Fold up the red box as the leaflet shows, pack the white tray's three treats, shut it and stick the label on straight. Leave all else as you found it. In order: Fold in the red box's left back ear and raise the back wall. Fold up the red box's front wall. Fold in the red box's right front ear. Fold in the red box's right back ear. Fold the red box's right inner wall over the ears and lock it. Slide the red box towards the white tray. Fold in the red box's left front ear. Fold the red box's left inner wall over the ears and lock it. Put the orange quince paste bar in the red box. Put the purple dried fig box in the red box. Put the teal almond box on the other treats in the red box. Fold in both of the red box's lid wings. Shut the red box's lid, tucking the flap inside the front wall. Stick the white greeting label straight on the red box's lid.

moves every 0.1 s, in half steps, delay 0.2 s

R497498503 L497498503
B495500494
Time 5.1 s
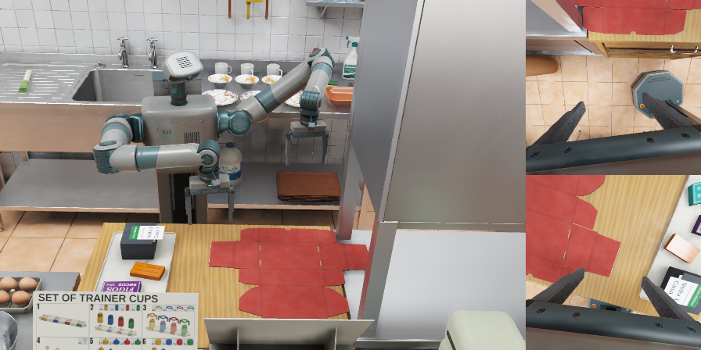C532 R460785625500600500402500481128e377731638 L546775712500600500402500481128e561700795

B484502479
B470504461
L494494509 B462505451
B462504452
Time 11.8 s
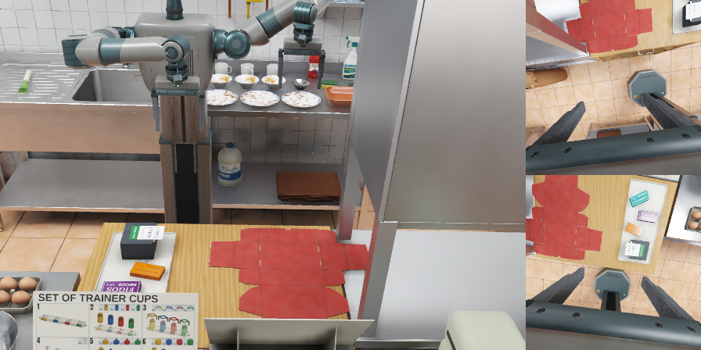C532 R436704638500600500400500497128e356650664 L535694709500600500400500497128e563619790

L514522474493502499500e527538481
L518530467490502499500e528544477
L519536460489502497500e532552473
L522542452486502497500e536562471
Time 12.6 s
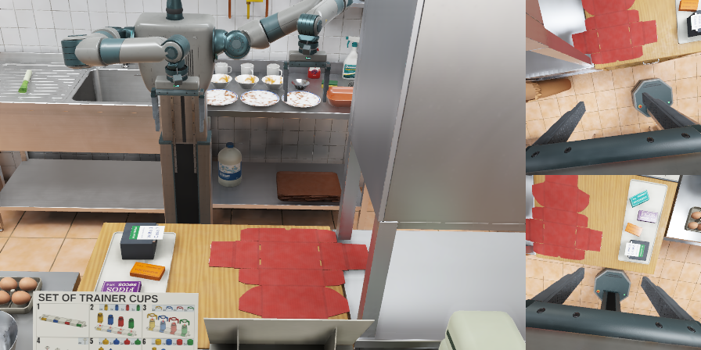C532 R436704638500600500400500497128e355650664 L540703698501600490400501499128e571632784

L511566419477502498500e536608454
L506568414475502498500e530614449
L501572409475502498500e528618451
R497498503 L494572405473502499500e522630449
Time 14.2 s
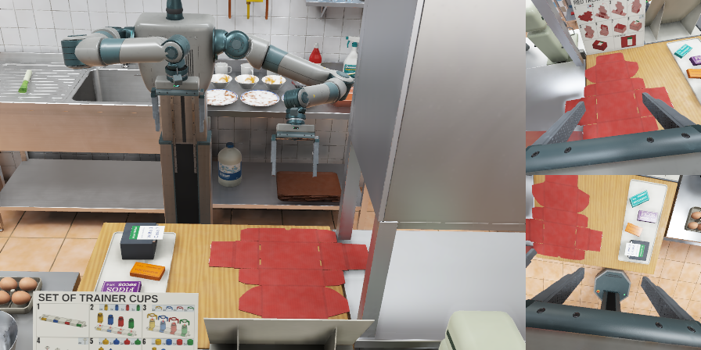C532 R436704638500600500400500497128e355650664 L529747639500577436400499499128e574710753

L434516447476496505500
L436512454479496505500
L440508461480496503500
L446504467482498505500
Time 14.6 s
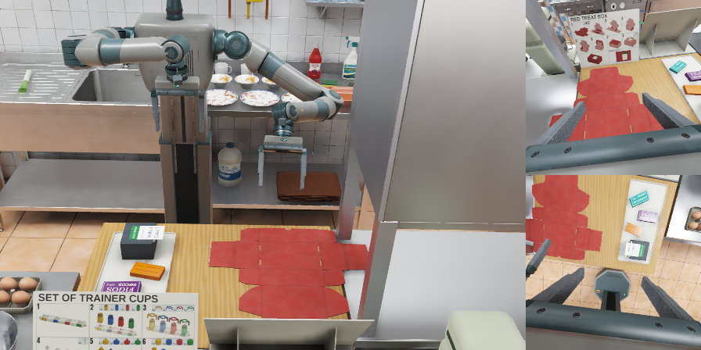C532 R436704638500600500400500497128e355650664 L518751628498567426400495498128e566726746

L451502472485498504500
L457500478487498504500
L466500484490498502500
L473498488493500502500
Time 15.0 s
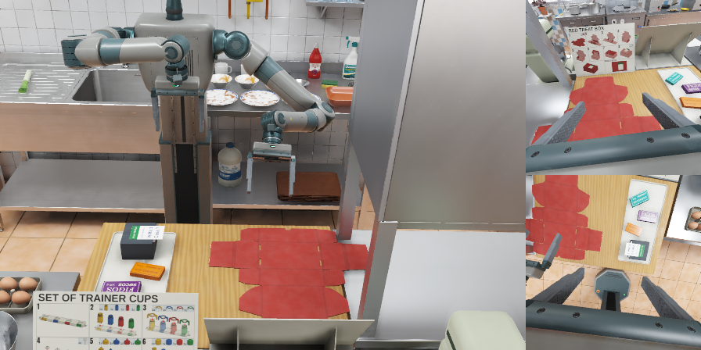C532 R436704638500600500400500497128e356650664 L509753622498559419400493497128e558737742

L482498493494500500500
hold
hold
hold
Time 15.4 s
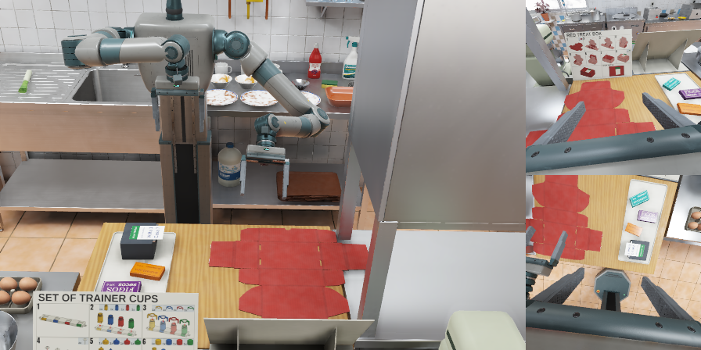C532 R436704638500600500400500497128e356650664 L505753619498555417400491497128e554742741

hold
hold
L496496501
L494494503
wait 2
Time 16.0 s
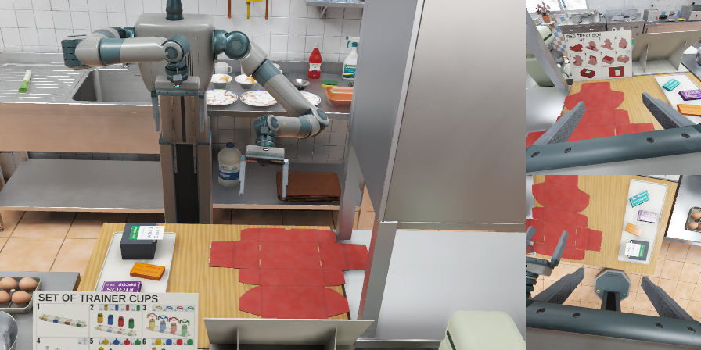C532 R436704638500600500400500497128e356650664 L504753619498555416400491497128e553742741

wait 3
L499494499e490508496
L501488490497500500500e483516492
L505482480496498499500e474524486
L508476472493496496500e464530479
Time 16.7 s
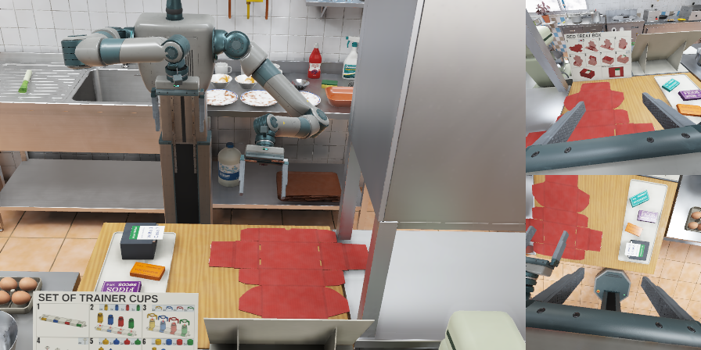C532 R436704638500600500400500497128e356650664 L504753619498555416400491497128e553742740

L514470463493496493500e454536472
L518468459493494493500e443540467
L523466453493494493500e432546461
L526468453494492494500e420550459
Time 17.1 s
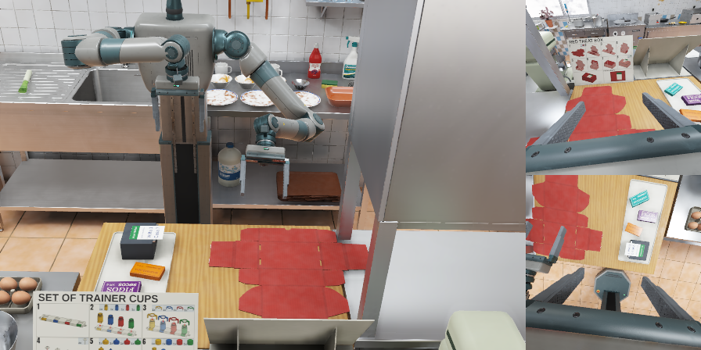C532 R436704638500600500400500497128e356650664 L505749614500552415400493496128e548747738

L530476454496492493500e410552455
L532484456497490494500e402550455
L530496460501490496500e393548452
L528508466506492497500e386544451
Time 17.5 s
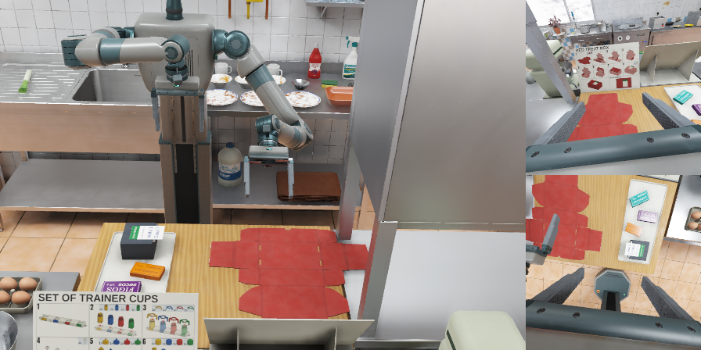C532 R436704638500600500400500497128e356650664 L510745606504549413400496493128e536754732

L524524473510494498500e380540451
L515538479511496500500e378534454
L505550483514498503500e376528458
L494560489516500504500e378520459
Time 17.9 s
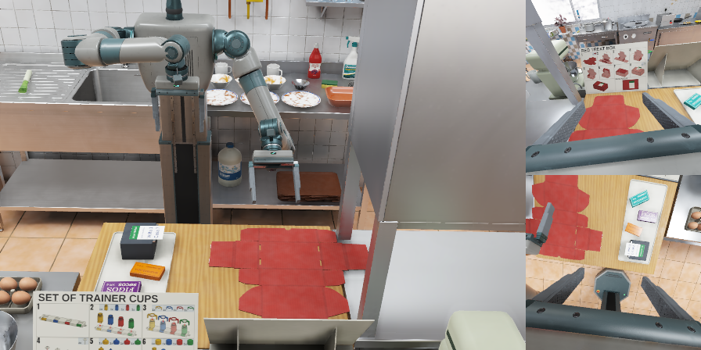C532 R436704638500600500400500497128e356650664 L515746599509551415401498489128e519762724

L483568495518502504500e381514462
L472574498518504507500e388510466
L462574502518508507500e395504471
L458570503517508508500e406500476
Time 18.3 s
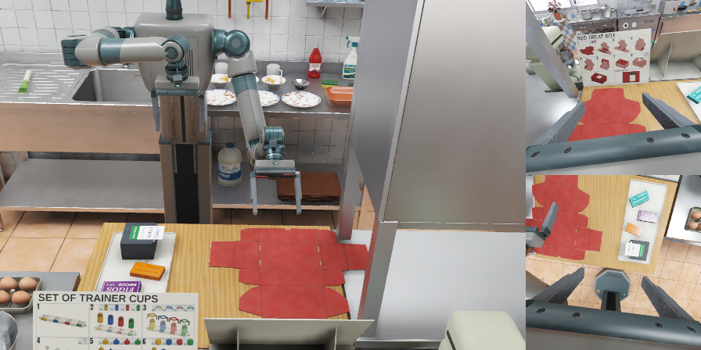C532 R436704638500600500400500497128e356649664 L516755596507559419401497489128e499766718

L456562508516510507500e418496479
L458554509513508507500e430494483
L462542508510508504500e445494485
L469530506509506503500e460494489
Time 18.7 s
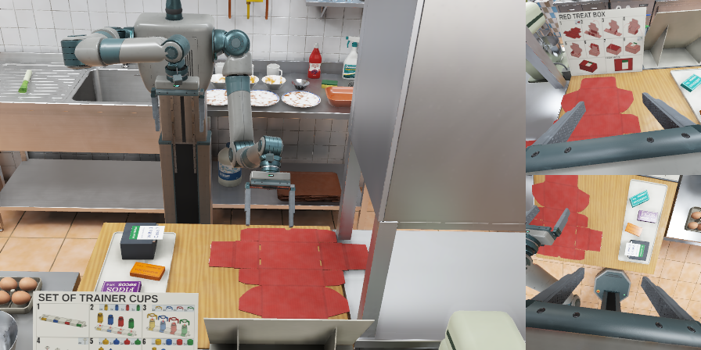C532 R436704638500600500400500497128e356649664 L510768596501567426400493493128e483767715

L480516503e476494490
L490508504
hold
hold
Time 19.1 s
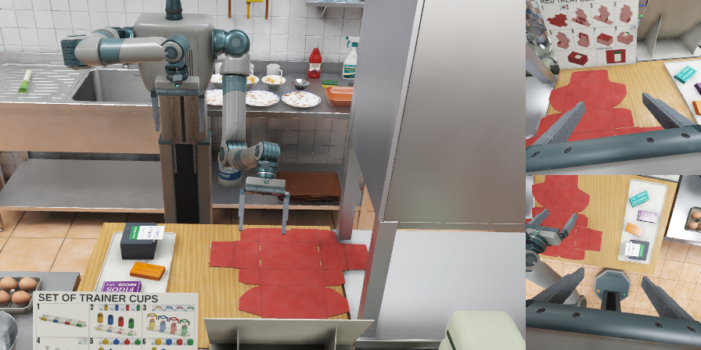C532 R436704638500600500400500497128e356649664 L504774597496571429400491497128e475766713

hold
L499496501
hold
R501500504501502499500
R507504507503506494500
R514510511506510491500
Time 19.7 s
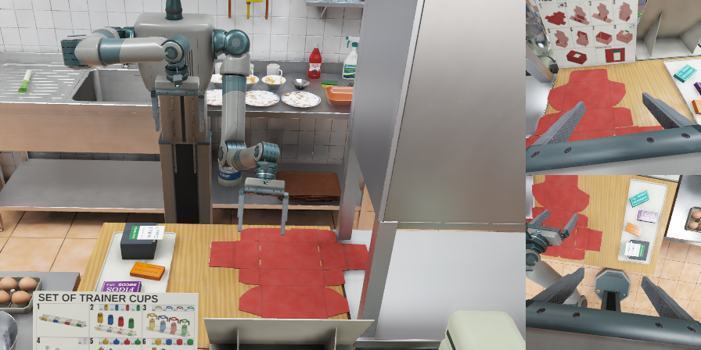C532 R436704638500600500400500497128e356649664 L504775597496571430400491497128e474766713

R523514514508516486500e496516496
R529518517511522483500e493518496
R537522519514528480500e494524494
R544524523519532477500e491528494
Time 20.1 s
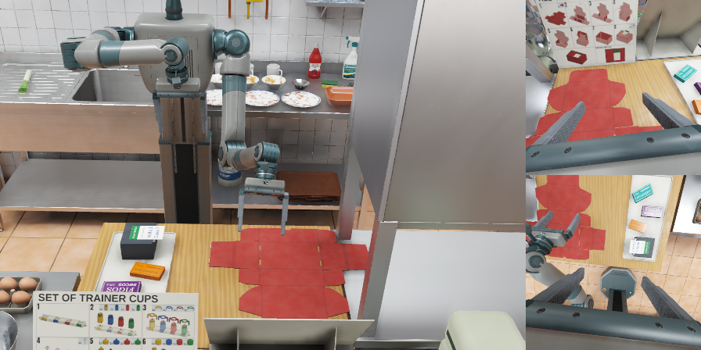C532 R439706639505600503400505504128e355651663 L504775597496571430400491497128e474766713

R553524526524538473500e490532493
R558522526528544471500e487536493
R564518529533550468500e486542492
R568516530539554468500e484544493
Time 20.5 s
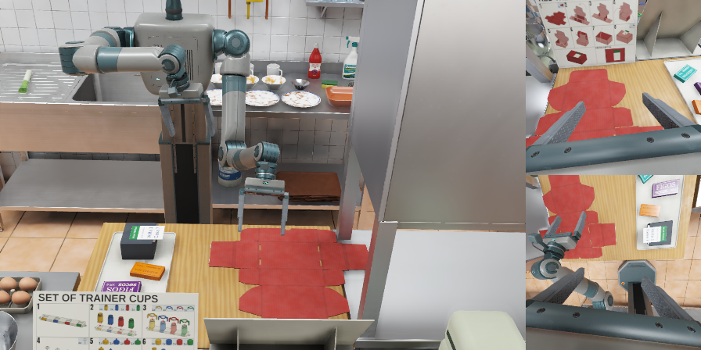C532 R447710642520597512404517524128e354654663 L504775597496571430400491497128e474766713

R574510527546560467500e484550493
R575504523552566467500e482556493
R577496516560570467500e480556495
R575490506566574466500e476556496
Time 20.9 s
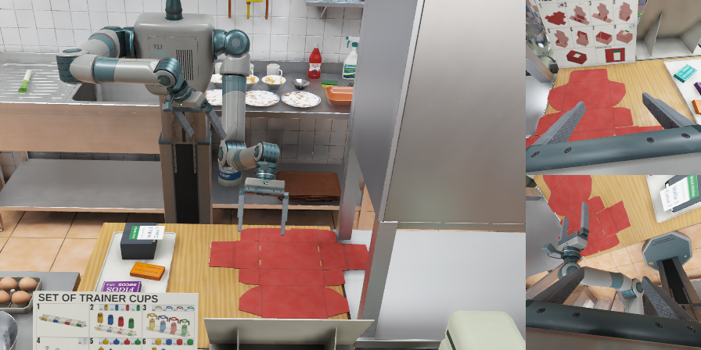C532 R459713647542588523421523557128e351661661 L504775597496571430400491497128e474766713

R573486496573578468500e475562498
R569480483580580469500e476568496
R560478469589582469500e476568499
R550478451596582470500e476570502
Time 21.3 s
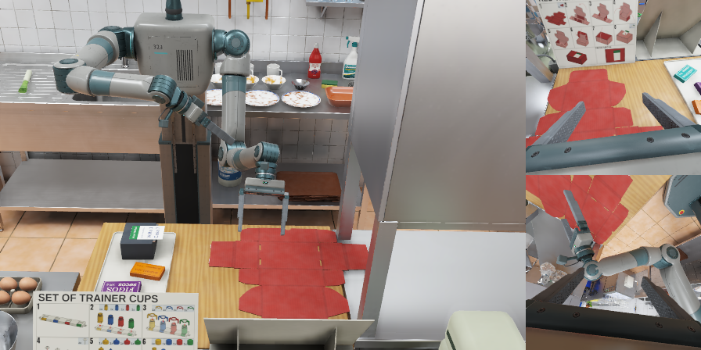C532 R472712647568567529457505590128e347669661 L504774597496571430400491497128e474766713

R539480434601584470500e475570503
R527486418607584470500e470574508
R511496402611584469500
R497510391614582469500
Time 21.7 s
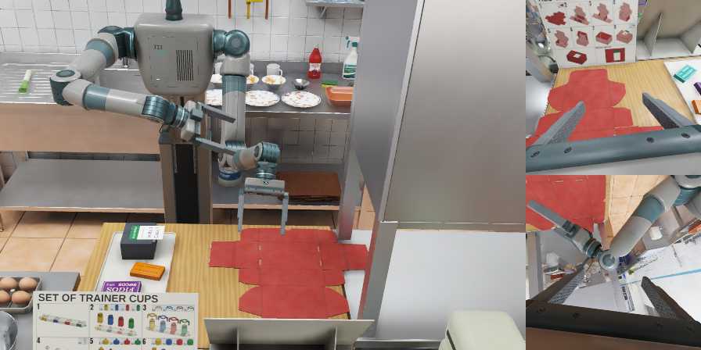C532 R480709639590540520499456590128e343679661 L504774597496571430400491497128e474767713

R478526379615582467500
R461544373617582466500
R443564369617582463500
R426584372615580461500
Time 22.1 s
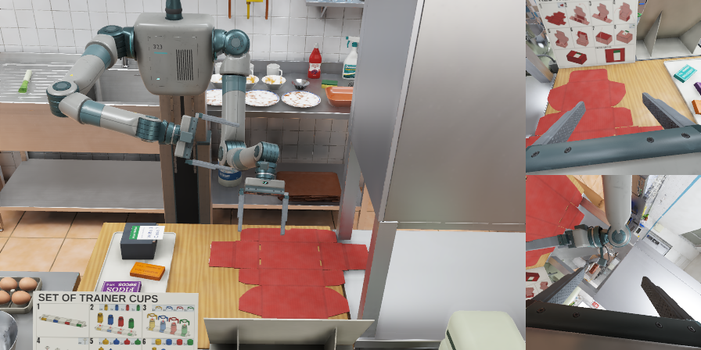C532 R480711620598518493519409538128e338690662 L504774597496571430400491497128e474766713

R409602378613580461500
R395620390608580460500e476566522
R383634403604582459500e476560522
R376644418598582459500e479556522
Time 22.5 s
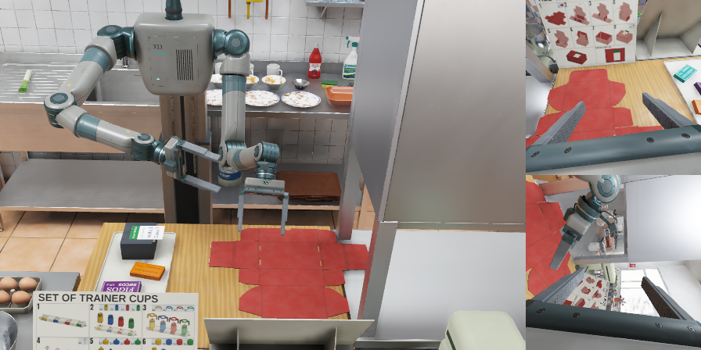C532 R468725599590513458499405467128e333701665 L504775597496571430400491497128e474766713

R370650436591582460500e481554523
R369650454584582462500e488550521
R374644472577580463500e492544520
R384630490569578466500e496538518
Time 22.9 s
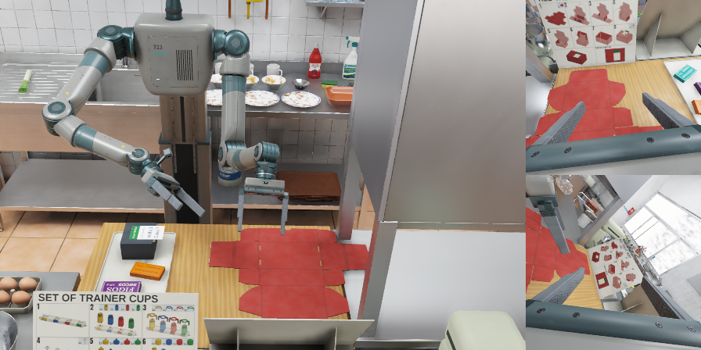C532 R448749585568526432455442433128e329711669 L504774597496571430400491497128e474767713

R395614504562572471500e500532514
R411598517553566474500e506530511
R423586525546562478500e510524507
R435574532539556482500e511520505
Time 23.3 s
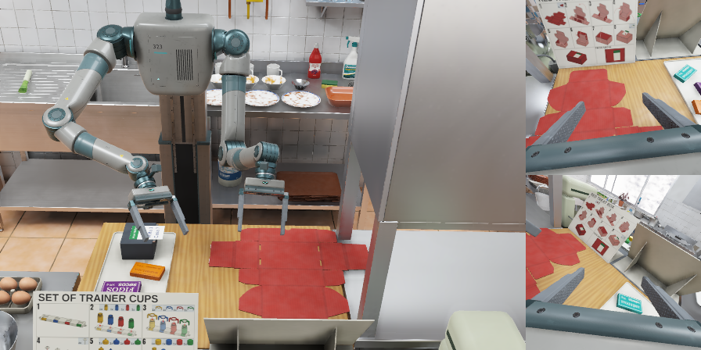C532 R429771583542545421419480445128e327718673 L504774597496571430400491497128e474766713

R444562535534550485500e514516503
R451552536531544488500e513514504
R458546535527540490500e513512504
R464538535522534491500e511512503
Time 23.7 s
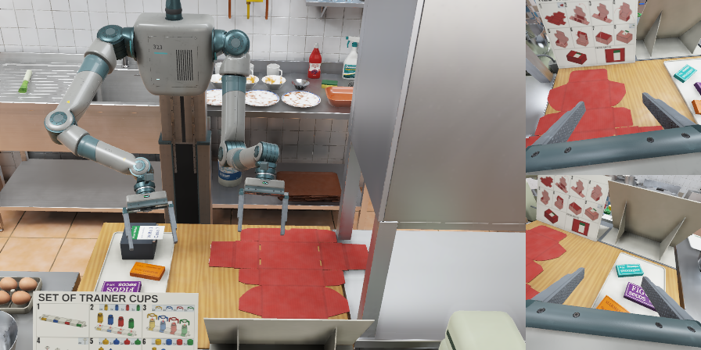C532 R418783587523559423404500471128e327722675 L504774597496571430400491497128e474767713

R472532532518528493500e510510501
R478522526514522497500
R483516520510516498500
R490508513507510498500
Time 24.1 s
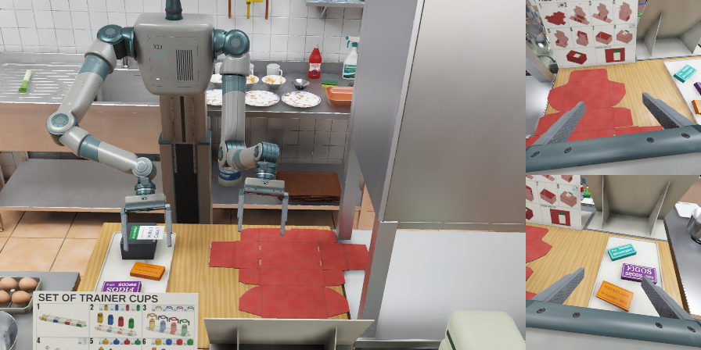C532 R412790592512568428401508491128e328724675 L504775597496571430400491497128e474766713

R494504509
hold
hold
hold
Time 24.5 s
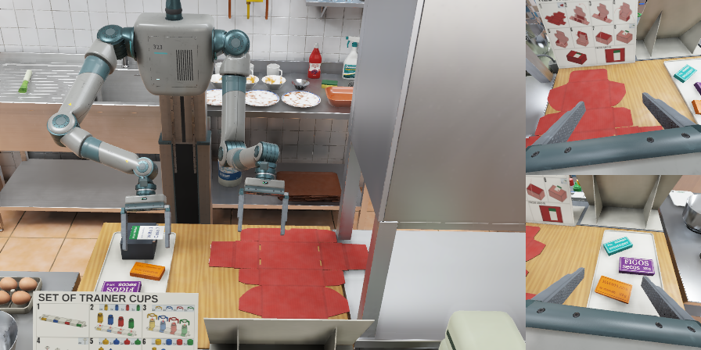C532 R410792594508571430400509497128e329725676 L504774597496571430400491497128e474766713

hold
hold
R500496503
R499496504
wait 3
B500501500
B503507500
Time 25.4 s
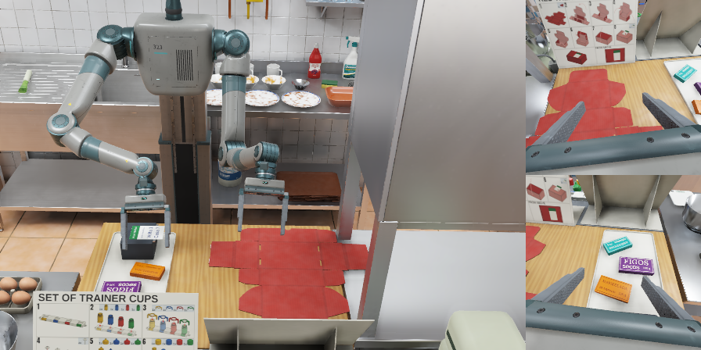C532 R410792595508571430400509497128e328725676 L504774597496571430400491497128e474766713

B507519500
R504498501 B512533499
B517545499
B520553500
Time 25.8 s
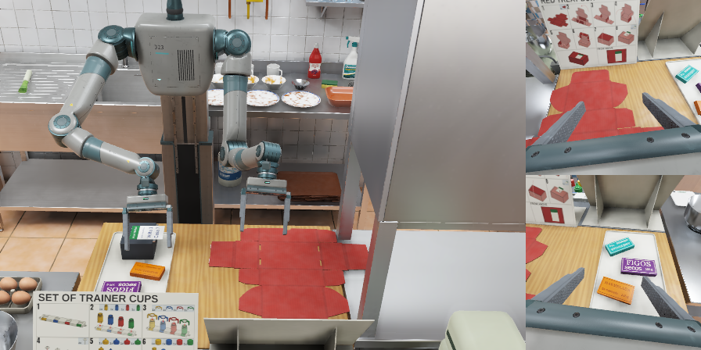C532 R413791593509571430401510497128e332725675 L507774596497571429400492497128e478766712

B522558500
B522559499
B521556499
B518549499
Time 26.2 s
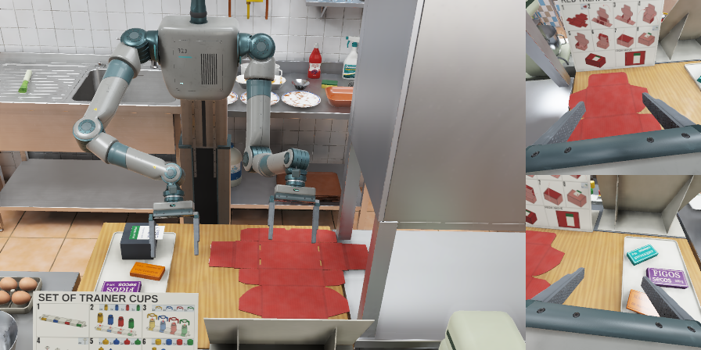C532 R438792585508571430400509497128e353725667 L532775587496571430400491497128e499766704

B514539500
B510527500
B505513500
hold
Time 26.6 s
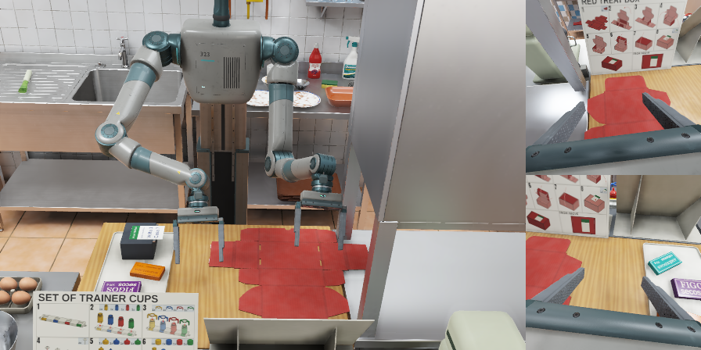C532 R457792578508571430400509498128e373725661 L551775581496571430400491497128e519767697

hold
hold
hold
hold
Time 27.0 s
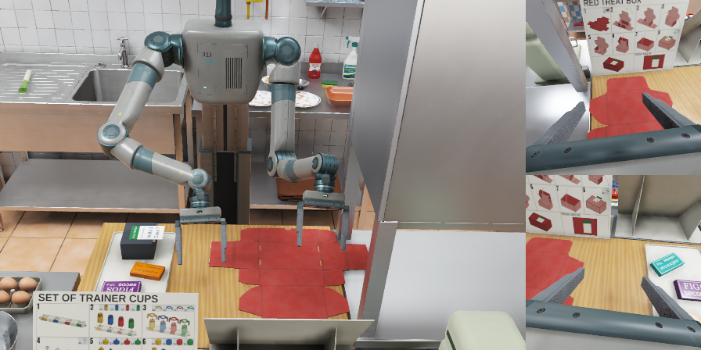C532 R457791578508571430400509498128e376725660 L551774581496571430400492498128e522767696

hold
hold
hold
hold
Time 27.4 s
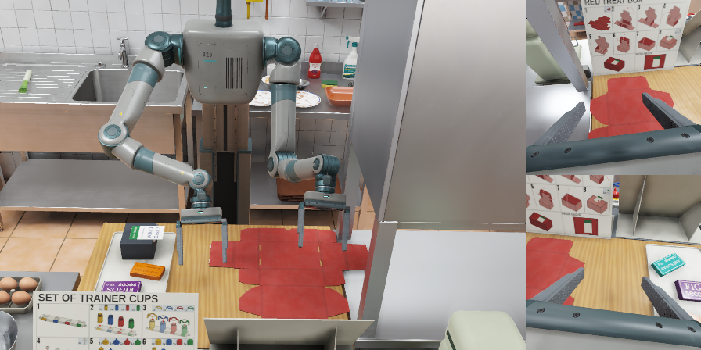C532 R458792578508571430400509498128e377725659 L552775580496571430400491497128e523766696

hold
hold
hold
R538510515510498496479 L511522511511502500490
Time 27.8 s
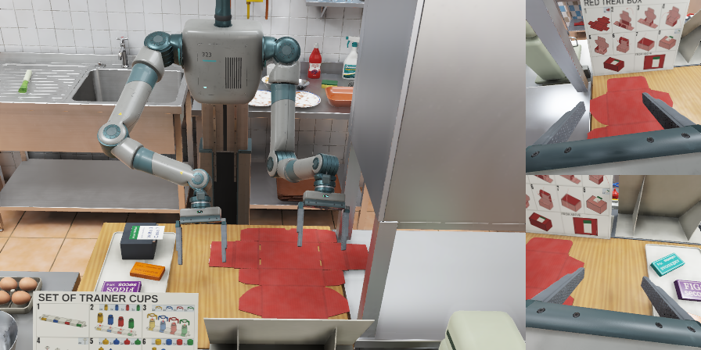C532 R458792578508571430400509498128e376725659 L552774580496571430400492497128e523767696

R577524527520496491460 L522548521523502500481
R611534538527494487461e582510487 L533568529531502500500
R622538541528494485471e592510489 L537574531534502499490
R624538542528494485500e595510491 L539574532534504499500
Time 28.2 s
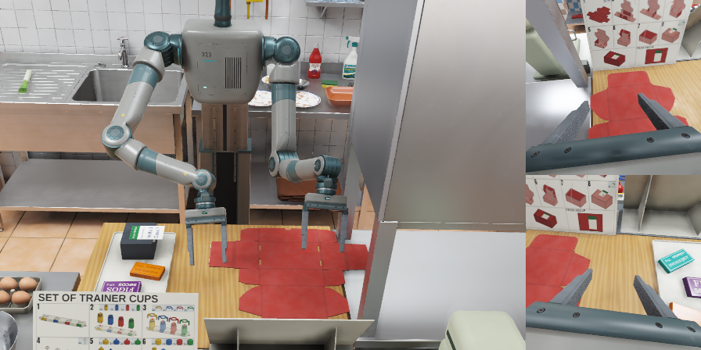C532 R465794580511575435401512497084e380726659 L554779582495576435400492498109e524766695

R621536542529494487479e598508494 L534572533534504499490
R618536542529494487500e599508498 L532572533534504499500
R618534542529494487479 L532570533534502499491
R619534543528494485500 L533570532534502499500
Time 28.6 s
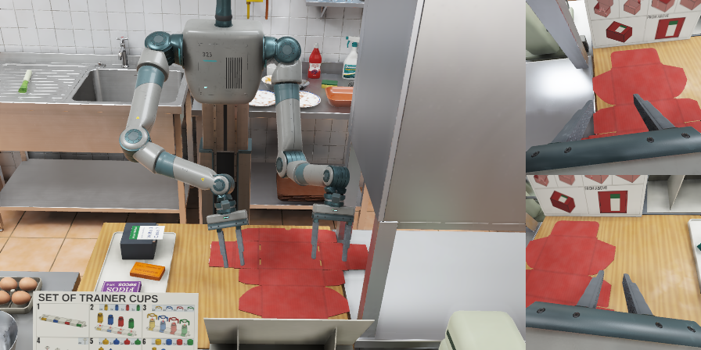C532 R486801587519584449402520497042e395728657 L560792587495587451400493498089e531764693

R619534543528494485479 L534570533534502499490
R619534543528494485500 L534570533534504499500
R611532541528494485500 L533566532533504498500
R578522531520496488500 L522544524524502498500
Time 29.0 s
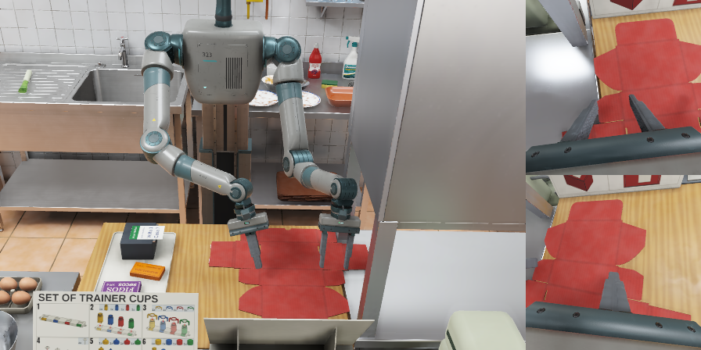C532 R506807593527589464404528497000e412729658 L566805592494595469400493498070e537761690

R540508516
hold
R499496504 L497496503
hold
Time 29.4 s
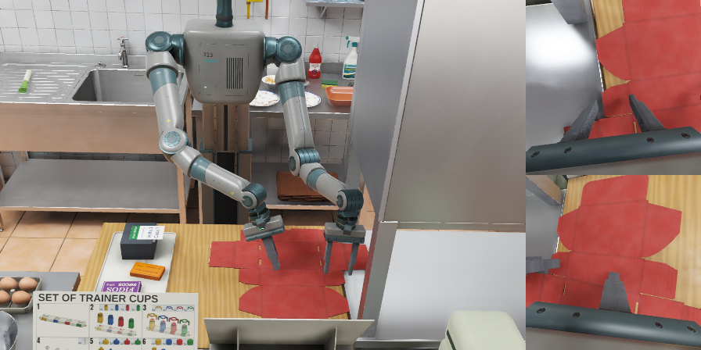C532 R519811597533591475406534499000e427730662 L570812595494598482400494498070e542757686

hold
R499516501 L499512501504502501500
R497534503e524504510 L496526501510502501500
R494542503e526508511 L493536502511502500500
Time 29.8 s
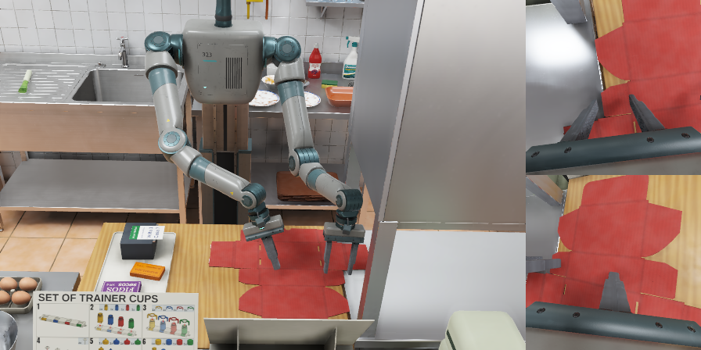C532 R519811597534591474406534499000e427730662 L570812595494598482400494498070e542757686

R496536501 L493538502511500500500
R497526503 L492526503
R497520503 L490512502
L486504503
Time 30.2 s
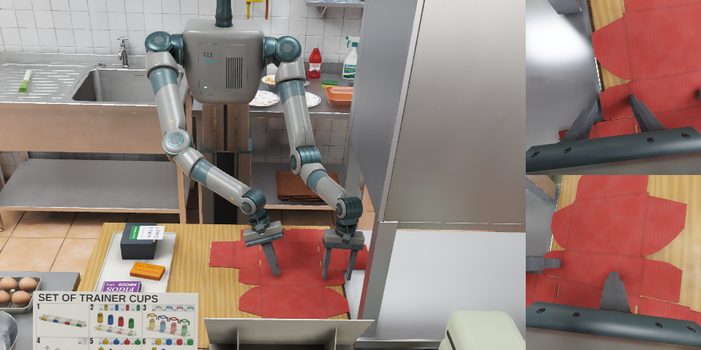C532 R519817597534591475406534499000e430732663 L569819595494599488400494499070e543754683

L479504502
R496518504501500501500
L486502500
L489492500497500500500
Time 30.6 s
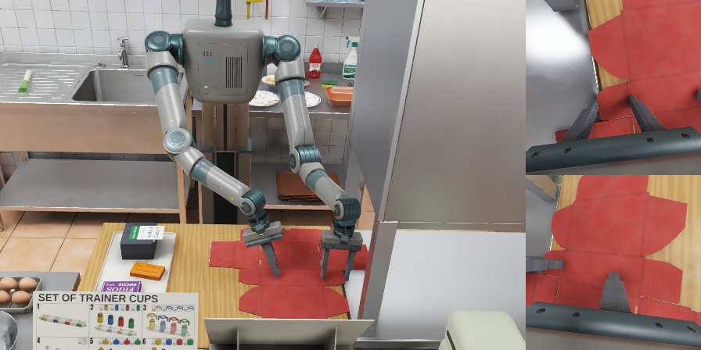C532 R519818597534590474406535498000e431732664 L568819595494599489400494498071e543753682

L486478500494500500500
L483462500489500500500
L477450500484500502500
L473448502484500502500
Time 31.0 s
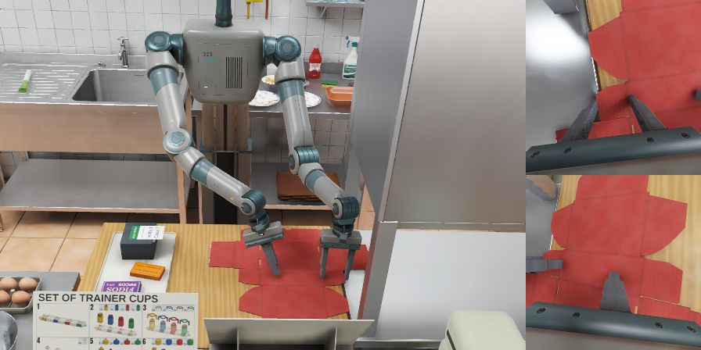C532 R519818597534591474406535499000e431732664 L567817595495599487400495498072e542755683

L477458500486500503500
L501486501496500504500
L527518501506500503500
L534544499514500503500
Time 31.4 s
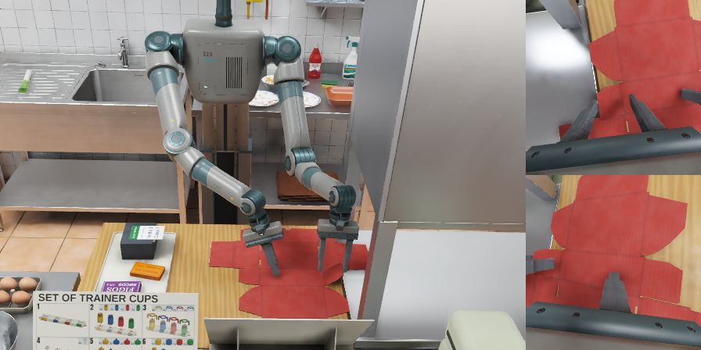C532 R519818597534590474406535498000e431732664 L565809595496598479400495499071e539759688

L521556498518500501500
R496518504 L499544501516502501500
L484522502
L476492502499500499500
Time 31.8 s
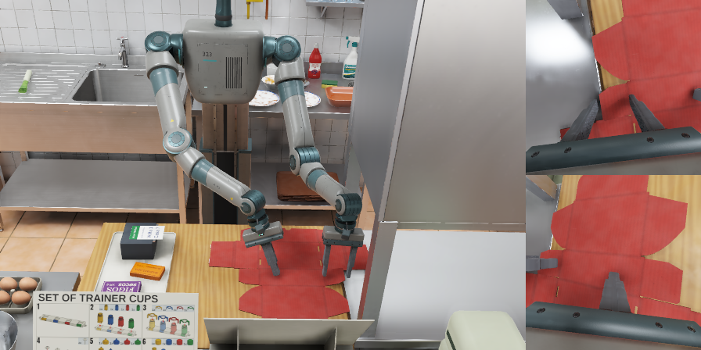C532 R519818597534590474406535499000e430732664 L569817595494599487400494498070e543755684

L472472500492498500500
L469458500486498500500
L462456502484500502500e464526520
L455458495487500502500e461520515
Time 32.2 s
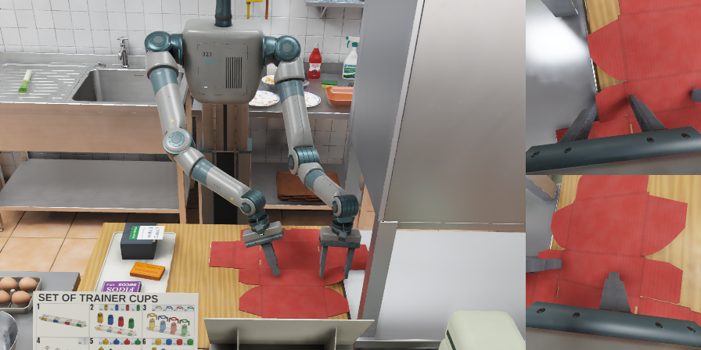C532 R519818597534591474406535499000e431732664 L566815595495599486400495498072e541755684

L453466491489500503472
L463478484493500502500
L478492479496500501465
L495508479500500494500
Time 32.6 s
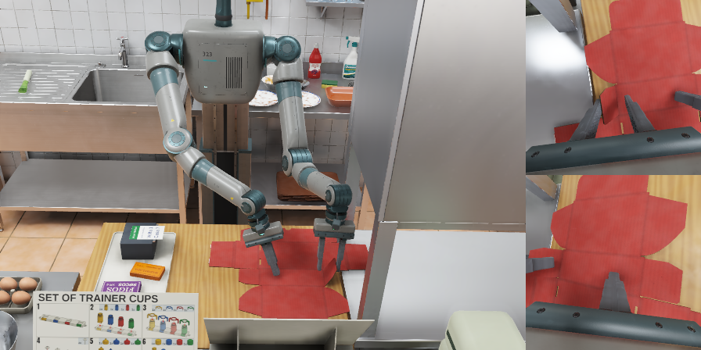C532 R519818597534590474406535498000e431732664 L560808594495597478400494499044e536759687

L501524482503500489500
L500524489503500489500
hold
L499504499
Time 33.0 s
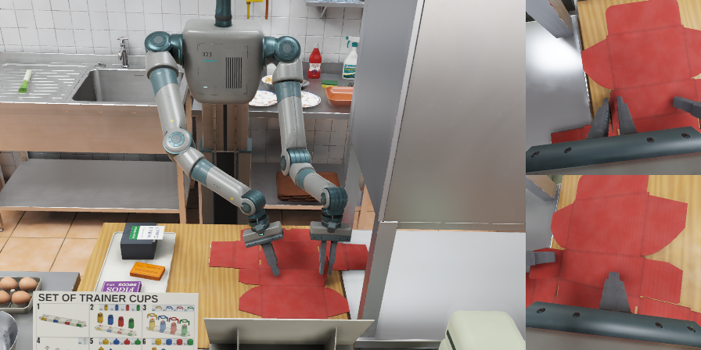C532 R519818597534590474406535499000e431732664 L559810591498598478400498499016e534758686

hold
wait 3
L501500499
hold
L500500497
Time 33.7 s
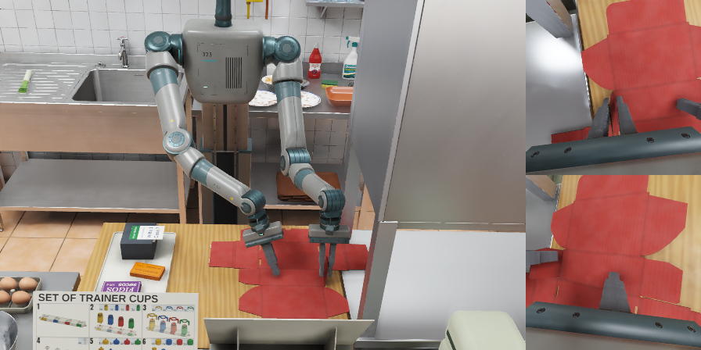C532 R519818597534590474406535499000e431732664 L559811590500598479400500499016e534758685

L499500499
hold
hold
L499500501501500499494
hold
